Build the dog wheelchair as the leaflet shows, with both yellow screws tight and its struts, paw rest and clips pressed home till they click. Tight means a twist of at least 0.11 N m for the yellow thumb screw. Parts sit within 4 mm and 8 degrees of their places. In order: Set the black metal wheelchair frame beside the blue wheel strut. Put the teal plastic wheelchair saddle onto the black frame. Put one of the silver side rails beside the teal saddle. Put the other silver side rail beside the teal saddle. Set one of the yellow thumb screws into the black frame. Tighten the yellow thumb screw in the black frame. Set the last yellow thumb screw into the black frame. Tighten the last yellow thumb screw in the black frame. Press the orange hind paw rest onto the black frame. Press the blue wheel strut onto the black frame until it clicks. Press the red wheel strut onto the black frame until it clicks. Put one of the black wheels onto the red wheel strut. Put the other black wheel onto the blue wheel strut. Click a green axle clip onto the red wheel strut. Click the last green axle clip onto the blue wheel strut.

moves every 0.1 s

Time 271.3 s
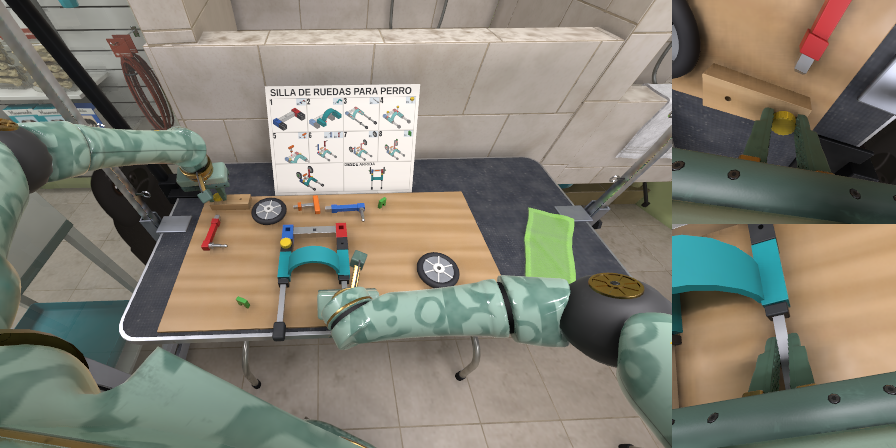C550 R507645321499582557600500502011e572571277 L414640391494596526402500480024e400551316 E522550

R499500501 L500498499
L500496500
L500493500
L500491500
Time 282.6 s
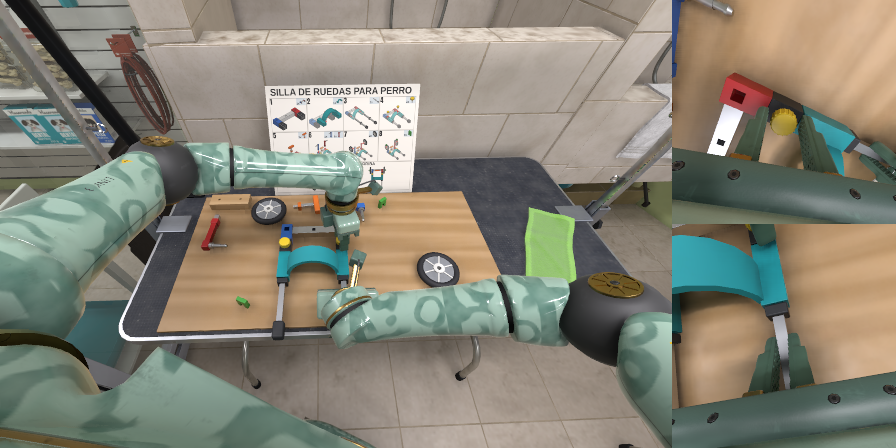C550 R507645321499583556600500503011e572571278 L502640353500600500537500407034e439563327 E522550

L500499499500449501500
L500500500499448501500e502494502
L500500500499448500500
L500499500500448500500
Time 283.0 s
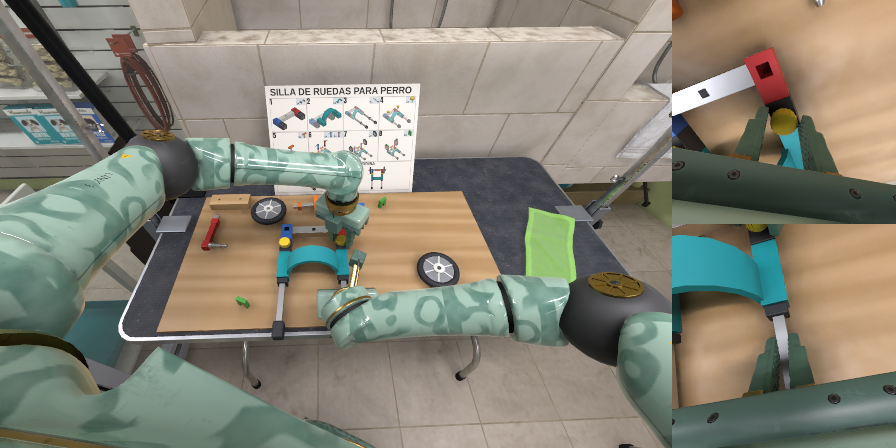C550 R507645321499583556600500503011e572571278 L502640353500600499587500451034e439561328 E522550

L499499499500448501500
L500499499500448501500
L501500500500449500500e502493502
L500500500500449500500
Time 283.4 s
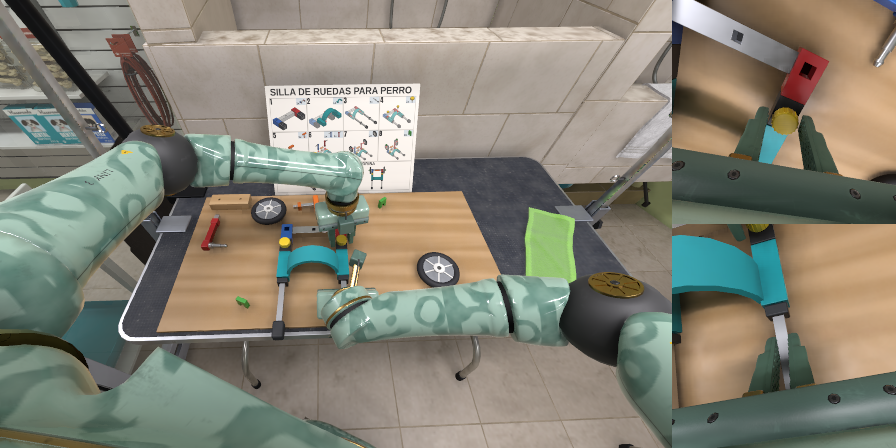C550 R507645321499583556600500503011e572571278 L502640353500600500594500535034e439559328 E522550

L499500499499448500500
L500499499499448500500
L500499500499448501500
L500500500500448501500
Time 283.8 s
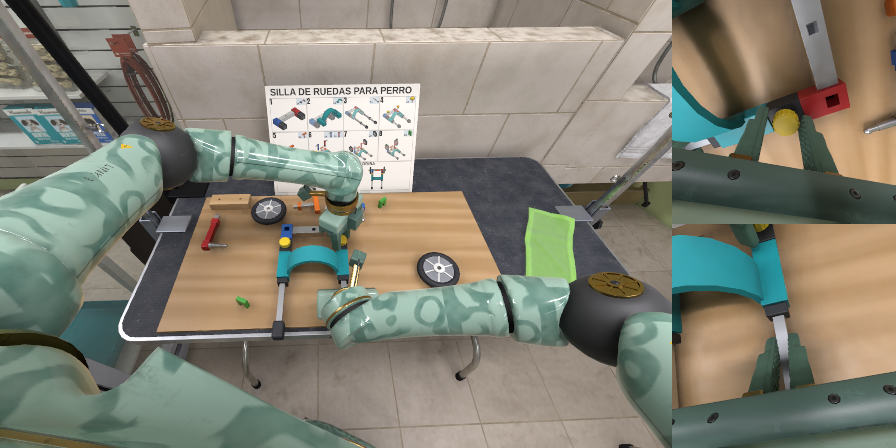C550 R507645321499582557600500503011e572571278 L502640353500600499542501591034e440558329 E522550

L500500499500448501500e503492502
L500499499500448500500
L500499500499448500500
L500500500499448500500
